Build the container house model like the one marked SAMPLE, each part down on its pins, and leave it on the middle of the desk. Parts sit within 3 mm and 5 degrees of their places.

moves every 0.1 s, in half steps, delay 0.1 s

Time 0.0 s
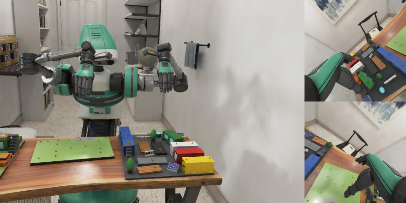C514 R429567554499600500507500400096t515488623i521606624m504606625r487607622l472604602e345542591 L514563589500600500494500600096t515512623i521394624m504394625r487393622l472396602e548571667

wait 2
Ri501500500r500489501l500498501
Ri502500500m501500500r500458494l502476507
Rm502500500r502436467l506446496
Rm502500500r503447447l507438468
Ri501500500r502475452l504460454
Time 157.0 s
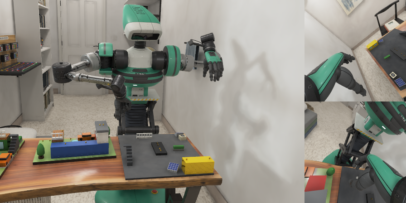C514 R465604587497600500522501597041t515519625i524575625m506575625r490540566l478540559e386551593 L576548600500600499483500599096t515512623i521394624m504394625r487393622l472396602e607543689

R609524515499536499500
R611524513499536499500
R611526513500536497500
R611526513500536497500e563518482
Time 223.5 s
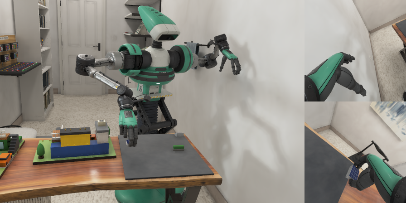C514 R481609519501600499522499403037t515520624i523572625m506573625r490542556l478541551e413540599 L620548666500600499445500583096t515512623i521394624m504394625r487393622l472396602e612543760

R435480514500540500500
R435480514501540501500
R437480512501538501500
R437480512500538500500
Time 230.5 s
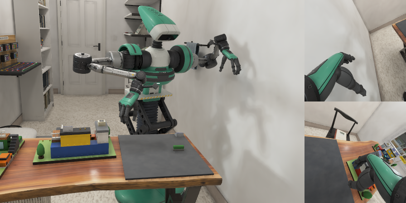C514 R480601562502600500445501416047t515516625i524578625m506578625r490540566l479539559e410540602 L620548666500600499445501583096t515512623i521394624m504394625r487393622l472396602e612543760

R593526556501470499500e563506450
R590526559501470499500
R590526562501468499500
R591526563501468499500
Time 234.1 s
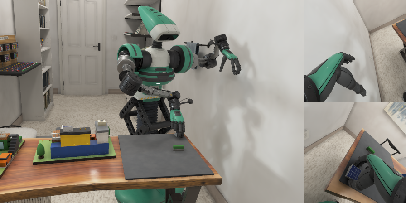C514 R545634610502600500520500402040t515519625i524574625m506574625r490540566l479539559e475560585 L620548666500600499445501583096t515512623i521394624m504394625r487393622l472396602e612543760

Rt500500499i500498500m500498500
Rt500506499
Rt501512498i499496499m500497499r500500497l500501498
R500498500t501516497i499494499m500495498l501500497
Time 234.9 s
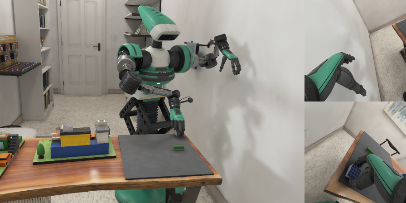C514 R545631609502600500520500402035t515522624i524572626m506573625r490540562l479539556e474558584 L620548666500600499445501583096t515512623i521394624m504394625r487393622l472396602e612543760

R455456439500498500500r500500497l500500498
R442462424
R431466416r500501497l500501498e385454500
R428466416500498500500e383454511
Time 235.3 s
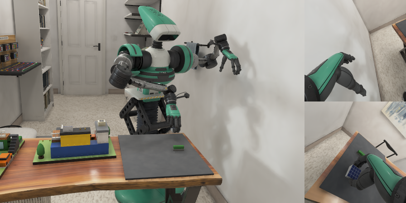C514 R536622598502600500521500402035t515522624i524572625m506572625r491540559l479539554e459550581 L620548666500600499445501583096t515512623i521394624m504394625r487393622l472396602e612543760

R428466416e382462524
R426468418i499493499r499501499l500501499e385470535
R422466422499498501500
R418466424
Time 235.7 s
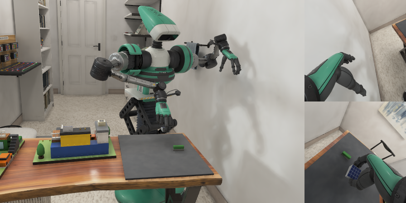C514 R521615581502600500522500402035t515522624i524572625m506572625r490541557l479541552e434542586 L620548666500600499445501583096t515512623i521394624m504394625r487393622l472396602e612543760

R417466425500498500500r500501499l500501499
R415466429
R411464434500498500500
R409464439
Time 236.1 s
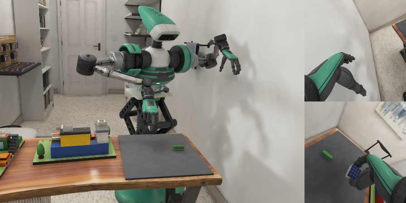C514 R504608565502600500523500403035t515522624i524572626m506572625r490542556l478542551e414540599 L620548666500600499445500583096t515512623i521394624m504394625r487393622l472396602e612543760

R406464445499498501500
R402464450
R399466455500498500500e452508572
R399466458e460512569
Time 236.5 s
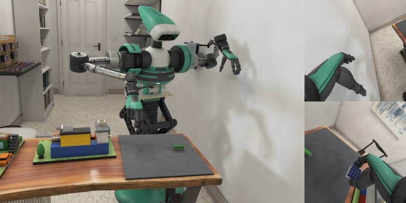C514 R484601553501600500525499403035t515522624i524572626m506572625r490542556l478542551e401539614 L620548666500600499445500583096t515512623i521394624m504394625r487393622l472396602e612543760

R398466462500498500500e470514565
R395464465e475510562
R391470470500498500500e482508554
R392476473500496500500e486506547
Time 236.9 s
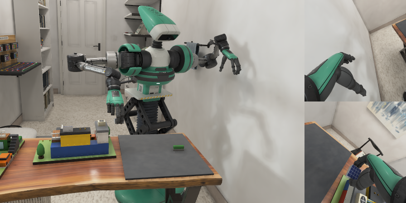C514 R463594545502600500526499403035t515522624i524572626m506572625r490542556l478542551e394542628 L620548666500600499445501583096t515512623i521394624m504394625r487393622l472396602e612543760

R392488475e490504540
R396500480e493508534
R405508482500498503500
R420512486
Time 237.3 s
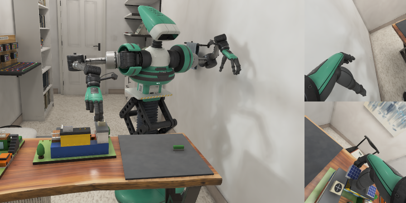C514 R440591540502600500527499404035t515522624i524572626m506572625r490542556l478542551e391543637 L620548666500600499445501583096t515512623i521394624m504394625r487393622l472396602e612543760

R442522489
R460530493
R479530496
R490522499
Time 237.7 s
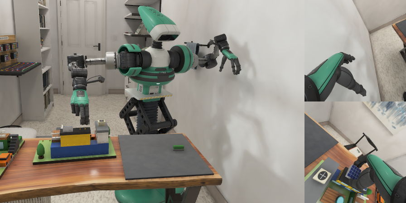C514 R427595537501600500528500404035t515522624i524572626m506572625r490542556l478542551e391543640 L620548666500600499445501583096t515512623i521394624m504394625r487393622l472396602e612543760

hold
R500502500
hold
hold
hold
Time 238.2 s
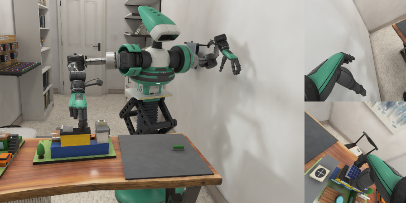C514 R426598537501600500528500404035t515522624i524572626m506572625r490542556l478542551e391543640 L620548666500600499445501583096t515512623i521394624m504394625r487393622l472396602e612543760

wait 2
R500502500499498499500
R499506501
R499510501500498497500
R499512501500500497500
R500510500
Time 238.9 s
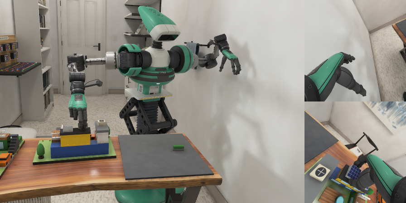C514 R426599537502600499529499404035t515522624i524572626m506572625r490542556l478542551e391544640 L620548666500600499445501583096t515512623i521394624m504394625r487393622l472396602e612543760

R500508500
R500508500
R500508500
R500506500
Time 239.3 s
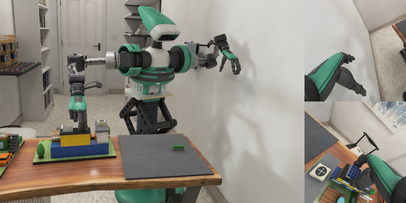C514 R426601537502600499529498404035t515522624i524572626m506572625r490542556l478542551e391544640 L620548666500600499445501583096t515512623i521394624m504394625r487393622l472396602e612543760

R500504500
hold
hold
hold
hold
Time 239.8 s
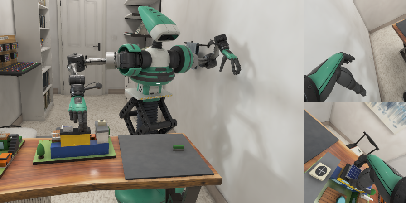C514 R426602537502600499529498404036t515521625i524572626m506572625r490542556l478542551e391544640 L620548666500600499445501583096t515512623i521394624m504394625r487393622l472396602e612543760

R500500500t500507499i500496499m500496499
R500498500t500501500i500499500m500499500
Rt500499500i500501500m500501500
Rt500499500i500502500m500502500
Rt500498500i500503500m500503500
R500496500t500498500i500503500m500503500
R500484500t500496500i500504500m500504500r500500503l501498502e500510503
R500470500t500497500m500502500r500499504l500499503e500504503
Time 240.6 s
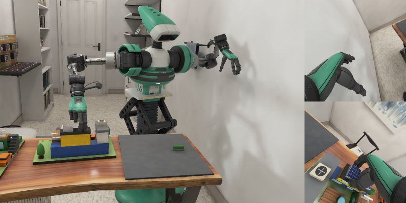C514 R426602537502600499529499404042t515518625i524575626m506576626r490542556l478542551e391544640 L620548666500600499445501583096t515512623i521394624m504394625r487393622l472396602e612543760

R504452501i500501500r500497505l501498506e499498504
R513444504t500505500i500496500m500496500r500499508l500498507e500494500
R533454506t500511500i500490500m500491500e500496497
R553472511500502500500t501503500i500499500m500499500e501498493
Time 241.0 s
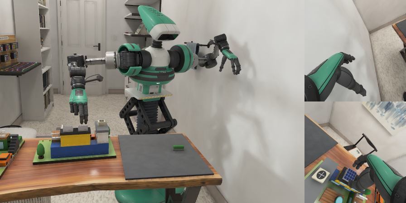C514 R427592537502600499529498404042t515518625i524575626m506575626r490540564l479539558e391544641 L620548666500600499445501583096t515512623i521394624m504394625r487393622l472396602e612542760

R578486516t501507499i499496499m500496499r500501500l501500500e504498484
R596498521500504500500t500503500i500495500m500496500r500499500l501500500e504492479
R605506522501504501500t500504500i500494500r500499500e506494467
R608512522501504501500t500503500i500496500m500495500
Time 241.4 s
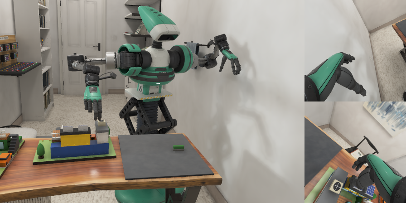C514 R444590541502600499527498404028t515526624i524569625m506569625r490540566l479539559e391543638 L620548666500600499445501583096t515512623i521394624m504394625r487393622l472396602e612543760

R607524523500504500500t500504499i500498499m500498499
R605528522500504500500t501509498i499496499m500496499r500501498l500501498
R603534522500504500500t500501500i500499500m500499500r500501500l500501500
R603536522t500504499i500498500m500497499r500501499l500501499
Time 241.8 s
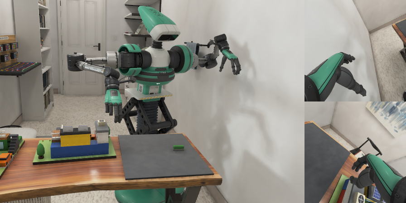C514 R467595546501600499524499403018t516532623i523565625m506565625r490540565l479539558e394541628 L620548666500600499445501583096t515512623i521394624m504394625r487393622l472396602e612543760

R603536522501504499500t499496501i501501501m500501501r500500501l500500501
R604536520501504499500
R604536523500504500500
R604536523500504500500
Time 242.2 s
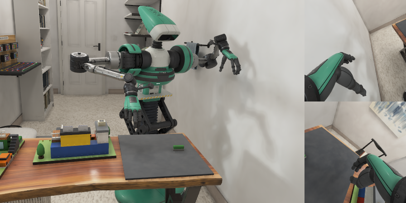C514 R488603550502600500522499402021t515529624i524565626m506565626r490540566l479539559e403539611 L620548666500600499445501583096t515512623i521394624m504394625r487393622l472396602e612543760

R603534522499504499500e584498419
R604534520500504500500e591496423
R604532520500504500500e601498430
R603534522500504500500e605506440
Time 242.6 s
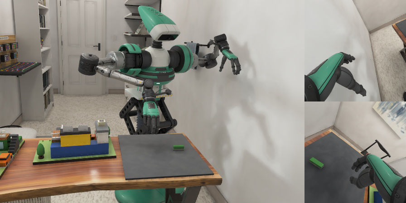C514 R510610555501600500519500402022t515529624i524565626m506566626r490540566l479539559e419539594 L620548666500600499445501583096t515512623i521394624m504394625r487393622l472396602e612543760

R600534522499504499500
R594534522
R584532518500502500500
R568532515500502500500
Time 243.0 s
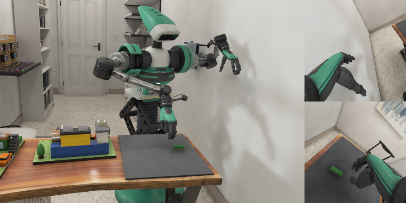C514 R530617559502600500517500401022t515528624i524565626m506566626r490540566l479539559e441541583 L620548666500600499445501583096t515512623i521394624m504394625r487393622l472396602e612543760

R547536511
R529536507e539514496
R516530504500502500500
R507520501
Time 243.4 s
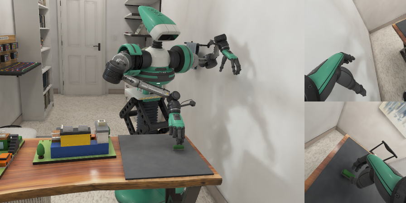C514 R540625561501600500516500401022t515528624i524565626m506566626r490540566l479539559e454546581 L620548666500600499445501583096t515512623i521394624m504394625r487393622l472396602e612543760

R501512501
hold
hold
R499498499
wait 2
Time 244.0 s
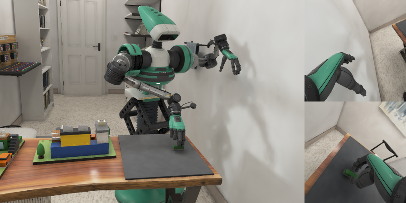C514 R540627561501600500515500401022t515528624i524565626m506566626r490540566l479539559e456547581 L620548666500600499445501583096t515512623i521394624m504394625r487393622l472396602e612543760

hold
R499506499
R497514497
R496520499500498500500
R499518499
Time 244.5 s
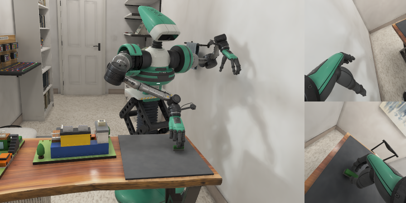C514 R540629561501600500515500401022t515528624i524565626m506566626r490540566l479539559e456547581 L620548666500600499445501583096t515512623i521394624m504394625r487393622l472396602e612543760

R500516500
R501510501
R499504501
hold
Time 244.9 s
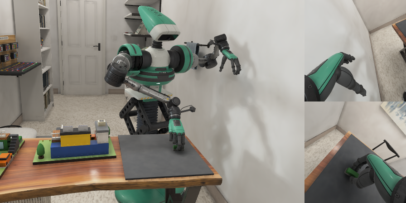C514 R540632561501600500516500401022t515528624i524565626m506566626r490540566l479539559e456549581 L620548666500600499445501583096t515512623i521394624m504394625r487393622l472396602e612543760

hold
R500500500t500503500i500496500m500496500
Rt500505500i500494500m500494500
Ri500493499
Rt500504500i500493499m500494499
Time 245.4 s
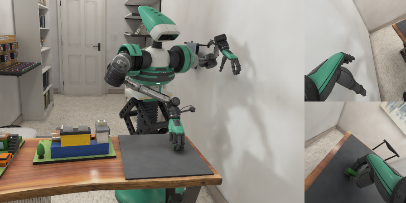C514 R540632561501600500516500401017t515531624i524562626m506563626r490540566l479539559e456549581 L620548666500600499445501583096t515512623i521394624m504394625r487393622l472396602e612543760

Rt500501499i499498499m500499499
Rt501507498i499497499m500497498r500500499
Rt502513496i498496498m500496498r500500497l500500498
Rt502516495i499493498m500494497l501500497
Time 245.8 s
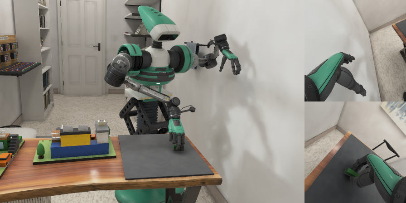C514 R540632561501600500516500401013t515531624i524559625m506560625r490540566l479539559e456549581 L620548666500600499445501583096t515512623i521394624m504394625r487393622l472396602e612543760

R500498500r500500497
R497486500t501513496r500500497l501501498
R493470499r500500497l500500498
R477456498m499493498r500500497l500500498e467472500
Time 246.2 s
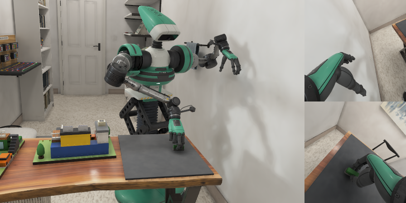C514 R540631561501600500516500401011t515533624i524559626m507560625r490540562l479540556e456549581 L620548666500600499445500583096t515512623i521394624m504394625r487393622l472396602e612543760

R457450496
R432450491r500501497l500501498
R412452489501498499500
R401454489
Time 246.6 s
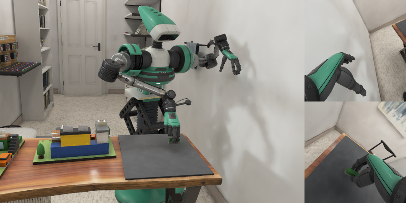C514 R531621560501600500516499401011t515533624i524559625m506559625r490540559l479540554e445543582 L620548666500600499445500583096t515512623i521394624m504394625r487393622l472396602e612543760

R398454489500496500500r499501498l500501498
R398454489
R399456491501498501500
R398456492501498501500
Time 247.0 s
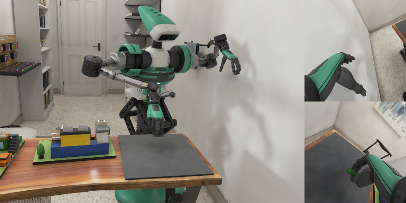C514 R510612558502600500518499402011t515533624i524559625m506559626r490542557l478541552e422540592 L620548666500600499445500583096t515512623i521394624m504394625r487393622l472396602e612543760

R398456492r500502499
R398454495500498500500
R398454495
R397454497501498501500e438512601
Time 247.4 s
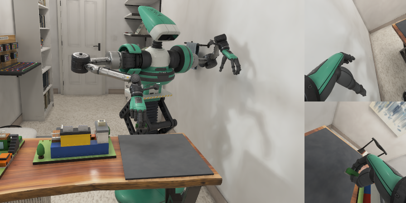C514 R489602556502600500519499402011t515533624i524559625m506559626r490543556l478541551e403539610 L620548666500600499445500583096t515512623i521394624m504394625r487393622l472396602e612543760

R398456498e450520601
R397456499500496500500
R397458502
R393468504501498501500
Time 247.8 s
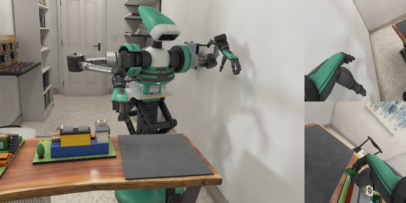C514 R467593556502600500521499402011t515533624i524559625m506559626r490543556l478541551e393542632 L620548666500600499445501583096t515512623i521394624m504394625r487393622l472396602e612543760

R393480504501498501500e489512582
R390492507e493514584
R388498508500496500500e500514574
R389506511
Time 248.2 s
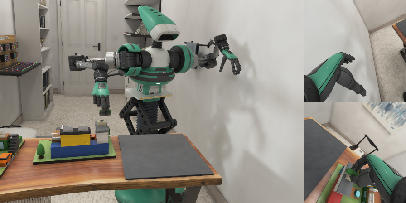C514 R445588557502600500522499403011t515533624i524559625m506559626r490543556l478541551e390545651 L620548666500600499445500583096t515512623i521394624m504394625r487393622l472396602e612543760

R390514512500496500500
R392522514
R393524515e508516541
R393526518501498501500
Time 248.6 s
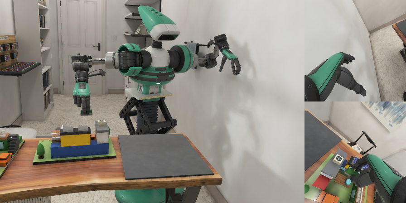C514 R422591559502600500525499403011t515533624i524559625m506559626r490543556l478541551e390546663 L620548666500600499445501583096t515512623i521394624m504394625r487393622l472396602e612543760

R393528518501496501500
R393526518
R395528519499498501500
R397534522499498501500
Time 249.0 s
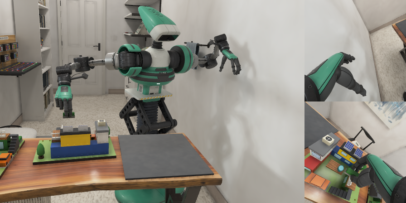C514 R399597563501600501526500403011t515533624i524559625m506559626r490543556l478541551e392549669 L620548666500600499445501583096t515512623i521394624m504394625r487393622l472396602e612543760

R404544520e504528498
R419562517500498500500
R434574512
R454578509500498500500
